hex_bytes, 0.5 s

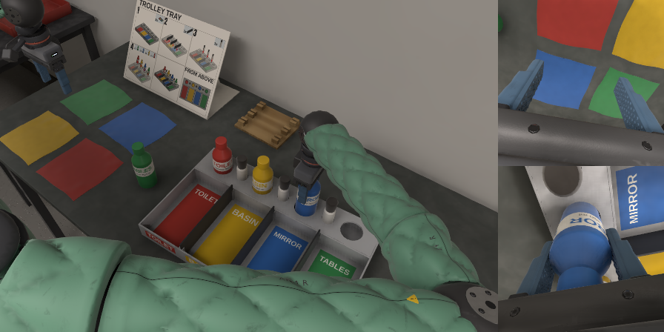R 152 797 627, 0 100 0, -54 0 -84, 55. L -513 638 866, 0 100 0, -81 0 59, 80. Base. Camera 922, 0 75 67, 100 0 0

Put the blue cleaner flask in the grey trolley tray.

7FF7F686880080080097780080080080080080045A800800800
